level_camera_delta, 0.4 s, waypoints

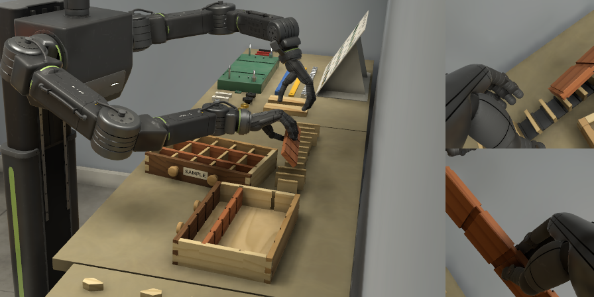R 197 579 1522, 76 64 -10, 65 -73 21, 5, tips 16 28 104, 18 47 106, 4 44 105, -10 41 102, -23 40 92. L 216 547 1707, -29 94 -18, -91 -21 35, 58, tips 13 -4 104, 17 -75 105, 3 -75 105, -11 -76 102, -23 -77 91. Base. Camera 720, 2 38 93, 100 -4 0

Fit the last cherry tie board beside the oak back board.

R467507398511515537495t500539476i498474486m500493496r501495497l500500500 L471502538508531477501t500501500i500500500m500499500r500499500l500500500 B500500500
